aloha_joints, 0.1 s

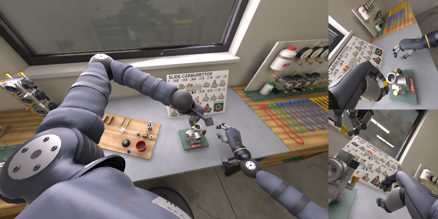R joints 46 43 -85 99 -61 -24 129, 566 -48 72, 50 51 -70, 63 34 70, 23, tips 15 28 124, 24 66 125, 6 66 126, -10 40 66, -21 39 60. L joints 93 44 -101 129 50 -69 78, 459 85 187, -2 -2 -100, -95 30 1, 4, tips 15 -33 124, 16 -61 125, 7 -44 65, -10 -42 58, -22 -41 52. Torso joints 721. Base. Head 32 48. Camera 117 42 631, 56 36 -74, 54 -84 0
[1.624, 0.761, -1.771, 2.249, 0.876, -1.203, 1.355, 0.04, 0.015, -0.033, 0.124, 0.016, -0.061, 0.125, 0.007, -0.044, 0.065, -0.010, -0.042, 0.058, -0.022, -0.041, 0.052, 0.808, 0.757, -1.485, 1.723, -1.058, -0.426, 2.244, 0.24, 0.015, 0.028, 0.124, 0.024, 0.066, 0.125, 0.006, 0.066, 0.126, -0.010, 0.040, 0.066, -0.021, 0.039, 0.060, 0.721, 0.000, 0.000, 0.000, 0.566, 0.838]

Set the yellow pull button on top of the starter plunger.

[1.623, 0.584, -1.723, 2.156, 0.898, -1.367, 1.546, 0.00, 0.015, -0.039, 0.122, 0.017, -0.054, 0.123, 0.007, -0.044, 0.065, -0.010, -0.042, 0.058, -0.021, -0.041, 0.052, 0.807, 0.756, -1.485, 1.722, -1.062, -0.426, 2.245, 0.24, 0.014, 0.028, 0.124, 0.023, 0.066, 0.125, 0.005, 0.066, 0.126, -0.010, 0.040, 0.066, -0.022, 0.039, 0.060, 0.722, 0.000, 0.000, 0.000, 0.565, 0.838]
